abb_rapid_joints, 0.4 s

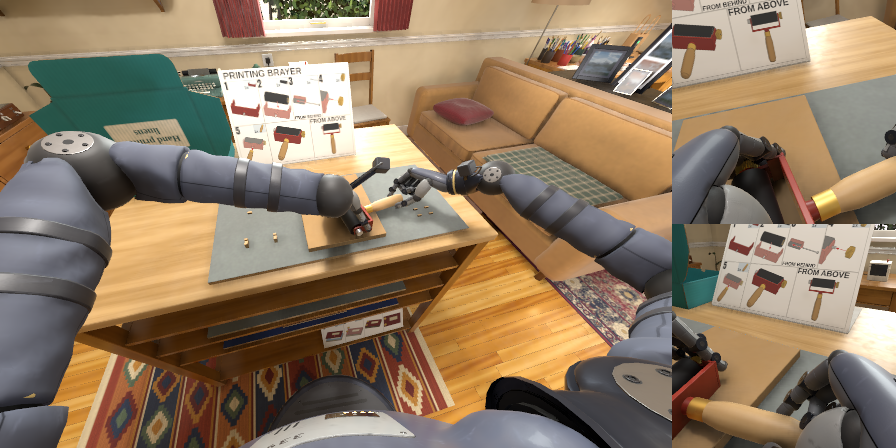R joints 47 68 -51 100 112 -38 2, 545 -237 55, -2 65 -76, 94 28 21, 11, tips 14 29 124, 15 66 125, 6 44 73, -9 40 64, -21 39 58. L joints 99 8 -106 102 48 -67 132, 525 -122 53, 12 -46 -88, -97 -23 -1, 96, tips 15 25 117, 22 -103 125, 5 -99 127, -11 -108 121, -27 -102 103. Torso joints 613. Head -8 49. Camera 115 -11 465, 66 -9 -75, -14 -99 0
T_ROB_R: MoveAbsJ [46.7,67.7,-50.8,99.8,111.9,-38.2,1.8], vmax, fine, tool0;
T_ROB_R: g_MoveTo 10.7;
T_ROB_R: Set_thumb [14.3,29.0,124.1];
T_ROB_R: Set_index [14.9,65.8,125.1];
T_ROB_R: Set_middle [6.0,43.5,72.6];
T_ROB_R: Set_ring [-9.5,39.9,64.5];
T_ROB_R: Set_little [-21.2,39.2,58.3];
T_ROB_L: MoveAbsJ [98.6,8.3,-106.3,102.1,47.8,-66.7,131.8], vmax, fine, tool0;
T_ROB_L: g_MoveTo 96.0;
T_ROB_L: Set_thumb [15.4,24.6,117.4];
T_ROB_L: Set_index [22.4,-103.4,125.1];
T_ROB_L: Set_middle [5.4,-98.6,127.2];
T_ROB_L: Set_ring [-11.5,-108.3,121.0];
T_ROB_L: Set_little [-27.5,-102.5,103.0];
Set_torso [613.2];
Set_head [-8.3,48.7];

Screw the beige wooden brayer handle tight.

T_ROB_R: MoveAbsJ [60.0,60.4,-56.7,90.9,104.1,-61.3,20.1], vmax, fine, tool0;
T_ROB_R: g_MoveTo 0.0;
T_ROB_R: Set_thumb [19.0,61.4,110.7];
T_ROB_R: Set_index [21.1,33.8,111.4];
T_ROB_R: Set_middle [6.0,43.5,68.8];
T_ROB_R: Set_ring [-9.4,39.9,60.1];
T_ROB_R: Set_little [-20.3,39.3,54.8];
T_ROB_L: MoveAbsJ [98.1,8.0,-106.7,101.8,47.6,-66.9,132.4], vmax, fine, tool0;
T_ROB_L: g_MoveTo 95.4;
T_ROB_L: Set_thumb [13.4,3.6,123.4];
T_ROB_L: Set_index [20.3,-79.7,128.6];
T_ROB_L: Set_middle [4.4,-96.9,126.9];
T_ROB_L: Set_ring [-10.8,-97.6,123.9];
T_ROB_L: Set_little [-25.6,-103.3,102.4];
